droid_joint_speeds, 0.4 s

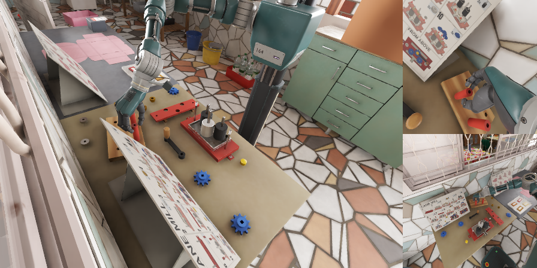R joints 100 41 -123 90 62 -41 62, 651 -166 95, 0 -1 -100, 100 9 0, 29, tips 15 22 125, 24 67 126, 7 66 126, -10 40 66, -21 39 60. Torso joints 710. Base. Camera 905 317 592, -58 -41 -71, -67 74 11

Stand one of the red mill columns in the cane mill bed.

[-0.02, 0.00, 0.00, -0.01, -0.02, 0.01, 0.01, 0.98, -0.002, 0.014, 0.000, 0.000, -0.019, 0.000, -0.001, -0.019, -0.002, 0.000, 0.000, 0.000, 0.000, 0.000, 0.000, 0.000, 0.000, 0.000, 0.000]
